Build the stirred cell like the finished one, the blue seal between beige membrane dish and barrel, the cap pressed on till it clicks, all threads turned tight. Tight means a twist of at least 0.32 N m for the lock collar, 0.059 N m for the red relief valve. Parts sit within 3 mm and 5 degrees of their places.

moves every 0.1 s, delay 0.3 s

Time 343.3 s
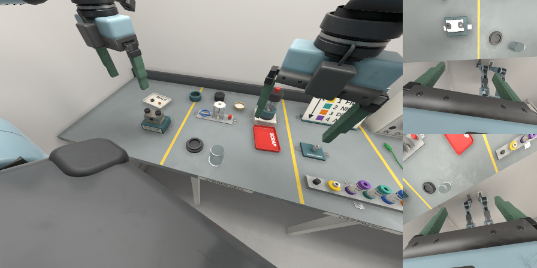C549 R542545293501600500584499445110e593503238 L452543332501600500584499446110e383502300

hold
B502500504
B506498514
B511497527
B516495541
B521494552
B525494562
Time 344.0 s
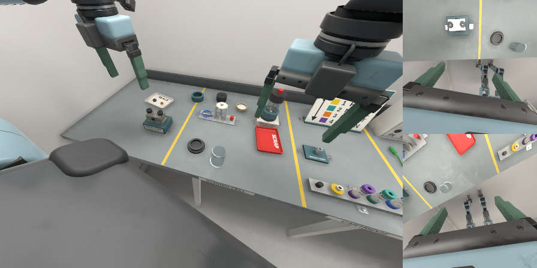C549 R542545293501600500584499445110e594503238 L452543333501600500584499446110e383502300

B528494568
B530493572
B530493573
B530493573
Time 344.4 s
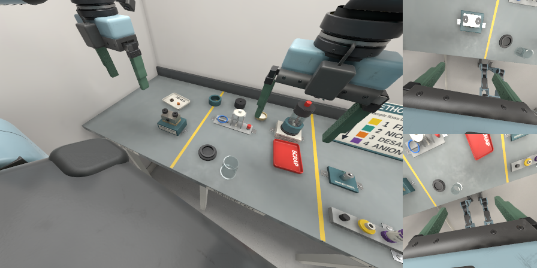C549 R542545293501600500584499445110e593503238 L452543333501600500584499447110e383502300

B528493568
B525494561
B521495553
B516496542
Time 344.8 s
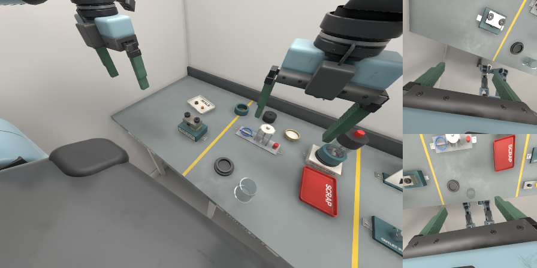C549 R542545293501600500584499445110e593503238 L452543332501600500584499446110e382502300

B511497529
B506498515
hold
hold
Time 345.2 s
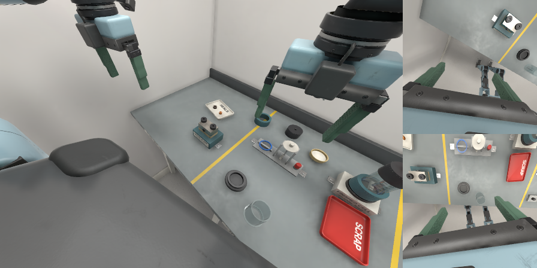C549 R542545293501600500584499445110e593503237 L452543332501600500584499446110e382502300

hold
hold
hold
R505504502500502500464
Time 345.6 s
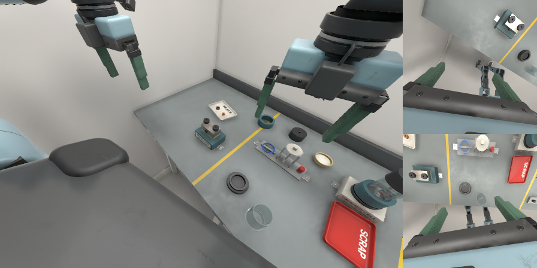C549 R542545293501600500584499445110e593503238 L452543333501600500584499446110e383502300

R512509503500504500500
R523517506500508500500
R532525509500512500500
R539530512500516500500
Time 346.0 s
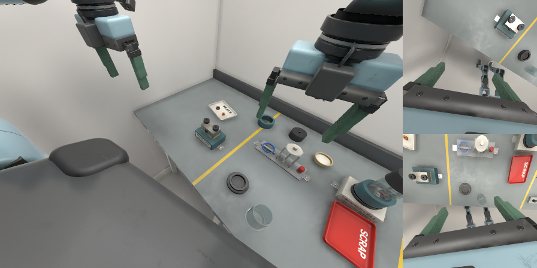C549 R544547294501600500582499443093e595504237 L452543332501600500584499446110e383502300

R543532513500519500500
R544533513500521500500e516516491
R544533513500522500500e514515491
R544533513501522500500
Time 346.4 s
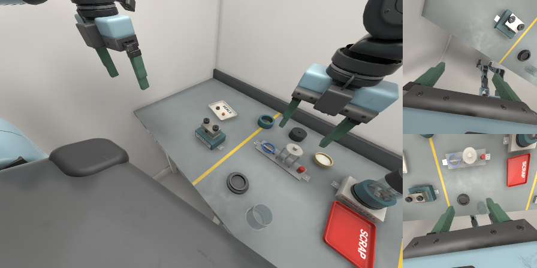C549 R560560298500600499566499425074e602512234 L452543332501600500584499447110e383502300

R544534513501522500500
R544533513500523500500
R544533513500523500500
R544533513500522500500
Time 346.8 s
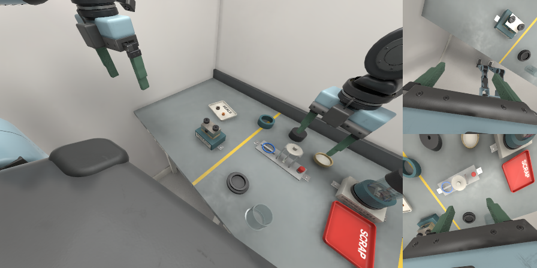C549 R580574303500600500538500407074e608519231 L452543332501600500584499446110e383502300

R544533513501521500500e501516504
R543533512501520499500
R540532512500518499500
R533530510500514500500
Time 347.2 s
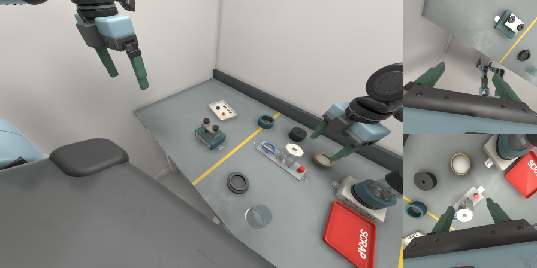C549 R600589309499600500504500400074e609528232 L452543332501600500584499446110e383502300

R524526508501510500500
R515518505501506499500
R507511503500503499500
R502505501
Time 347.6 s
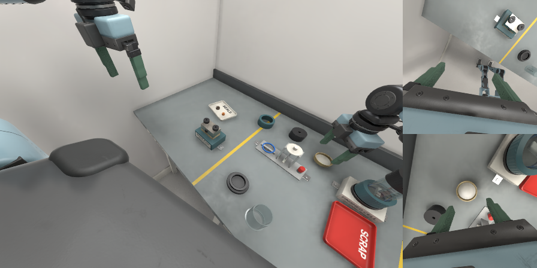C549 R614602312499600500482499402074e607537236 L452543332501600500584499447110e383501300

R500502501
hold
hold
hold
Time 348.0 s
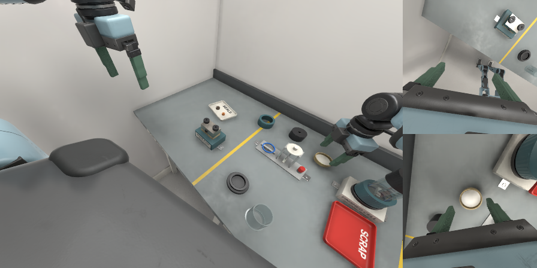C549 R616606313500600499479500402074e606539238 L452543332501600500584499446110e383501300

R500504499
R501508498
R501510497
R501509498
R501511499
R500512500
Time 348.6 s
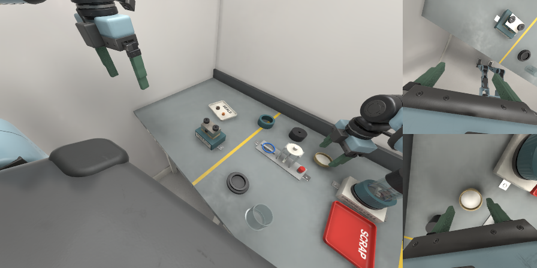C549 R616608313500600500480500402074e607540237 L452543332501600500584499446110e383501300

R500511500
R500507500500500500479
R500503500
hold
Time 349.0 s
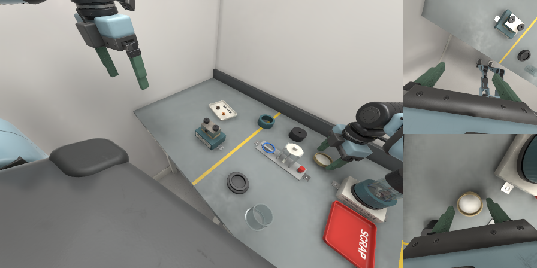C549 R617613312500600499480499402074e606543237 L452543332501600500584499447110e383501300

hold
R500499500
R500493500500500500493
R499483500500499500504e501487498
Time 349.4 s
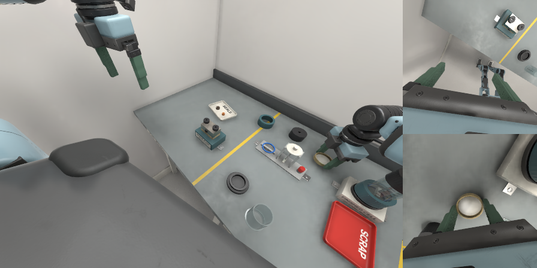C549 R617614312500600499479500402058e606543237 L452543332501600500584499447110e383501300

R496468499500496500500
R490456497500494500500
R479452494500492500500
R468456491500490500500
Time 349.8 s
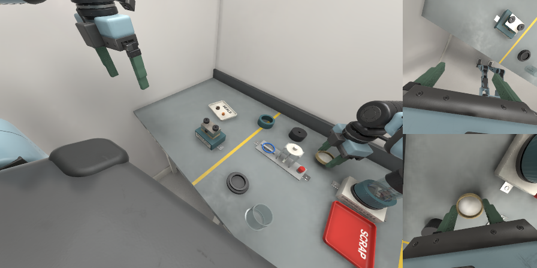C549 R616607312500600500482500402058e607538236 L452543332501600500584499446110e383502300

R456467489499489500500e502475492
R447478487499489501500
R443488486499489501500
R442495485500488501500
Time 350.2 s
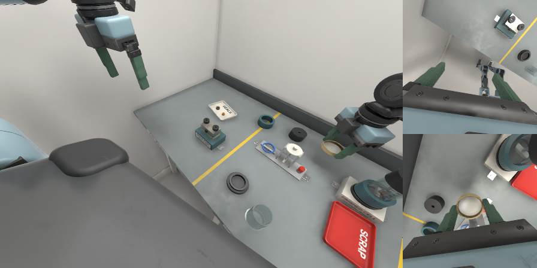C549 R603588309501600500496500400058e609527232 L452543332501600500584499447110e383502300

R441499485500488501500
R441500485500488500500e491494509
R441501485500488500500e487492513
R441502485499488501500e485494515
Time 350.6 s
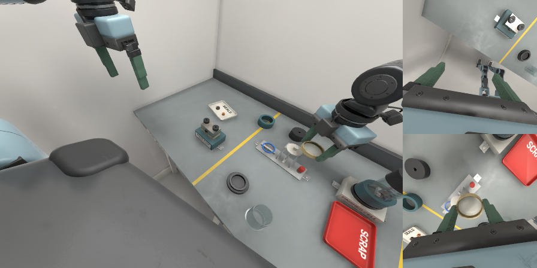C549 R577585303500600500514500401058e608523232 L452543332501600500584499447110e383501300

R441505486499488501500e482497518
R443511486500489501500e479501521
R448520487500490500500
R456529489500490500500
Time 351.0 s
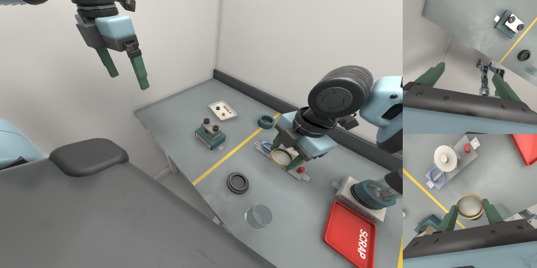C549 R551586297500600500532500405058e601521239 L452543332501600500584499447110e383502300

R469536492500492501500
R483535496500494501500
R493526498500496501500
R498516499
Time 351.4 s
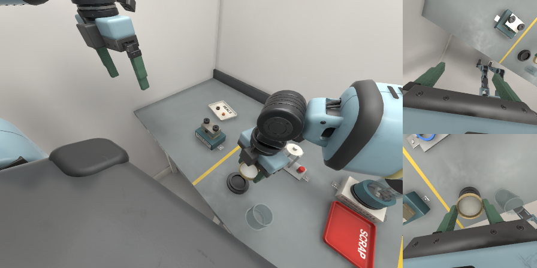C549 R532598293500600500545500411058e593526248 L452543333501600500584499446110e383502300

R500507500
R500503500
hold
hold
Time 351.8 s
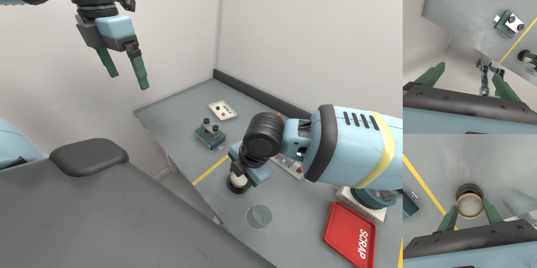C549 R530606292499600500548500413058e592532250 L452543333501600500584499446110e383502300

hold
R502504501500500499500
R503509502e499501501
R502510502
R501508501
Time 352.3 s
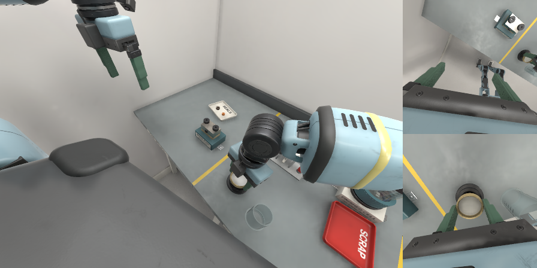C549 R530607292500600500548500412058e592532250 L452543333501600500584499447110e383502300

R500508500
R500507499
R500504500
hold
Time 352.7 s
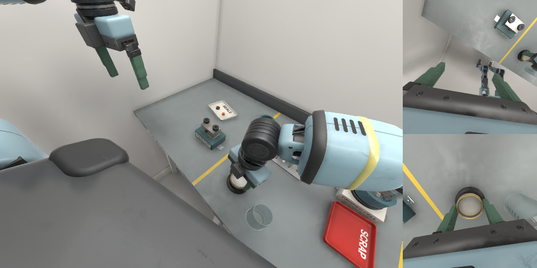C549 R531611293500600500548500413058e591533250 L452543332501600500584499447110e383502300

hold
R500501500
R500500500500500500512
hold
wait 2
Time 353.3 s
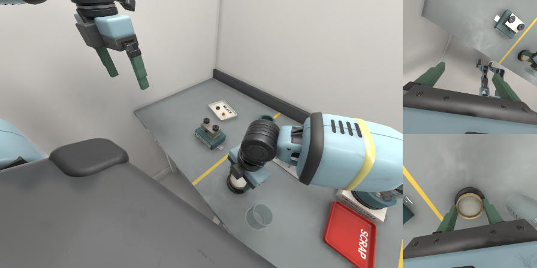C549 R531611293500600500548500413062e591534250 L452543332501600500584499446110e383501300

R500498500
R500492500
R501486501
R506481505500505499500
R513480513500511499460
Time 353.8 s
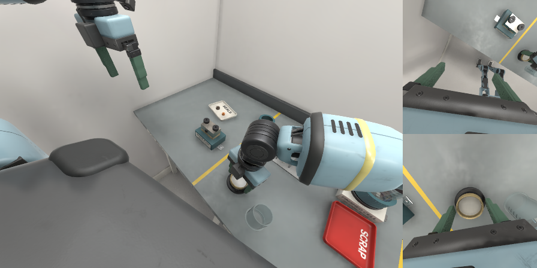C549 R531610293500600500548500413070e592533250 L452543332501600500584499447110e383502300

R525485525500519500460e504493496
R536492535500526501460e504498497
R541498539500530501460e502502499
R542501540500532500473
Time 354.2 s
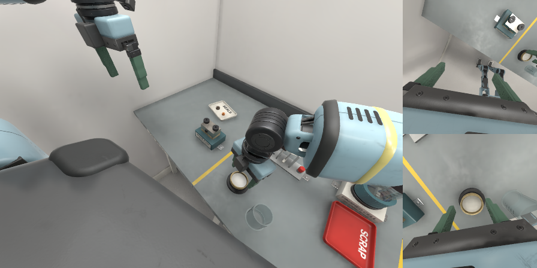C549 R535602297501600500538500407061e593529249 L452543332501600500584499447110e383502300

R542503541500532500500
R540506540500531500500
R534509533500525500500
R526512526501518499500
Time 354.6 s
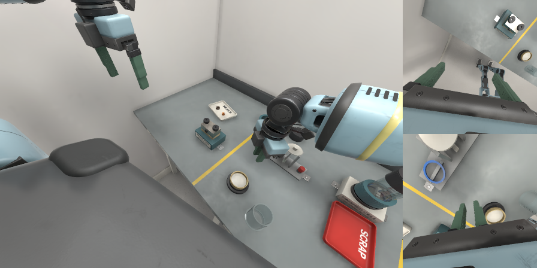C549 R553601314500600500492500400013e592532250 L452543332501600500584499447110e383502300

R516512516501511499500e489507508
R507511507500505499500
R502506503
R499503501501500500500
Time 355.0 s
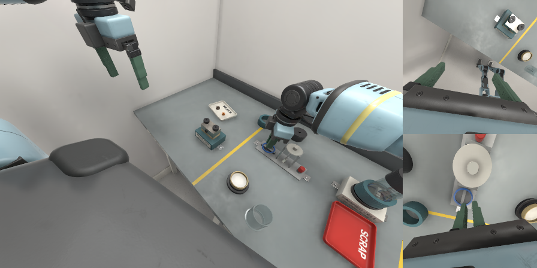C549 R567606326500600499459499409013e587537254 L452543332501600500584499446110e383501300

hold
R500500500
R500500500
hold
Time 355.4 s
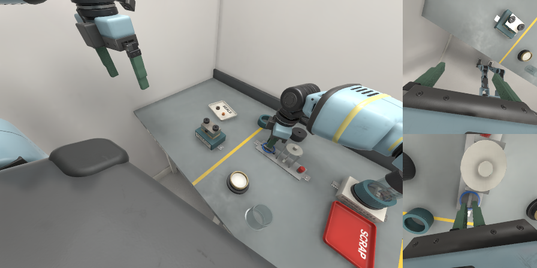C549 R568608327500600500457500410013e586538254 L452543332501600500584499446110e383502300

hold
R501504499
R503508498
R502510498
R501508499
R500506500
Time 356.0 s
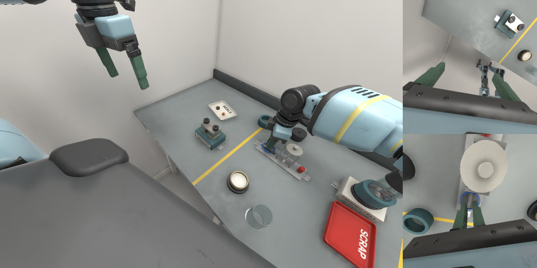C549 R569610327500600500457500410013e587539254 L452543332501600500584499446110e383502300

R500504500500500499510
hold
hold
R500500501
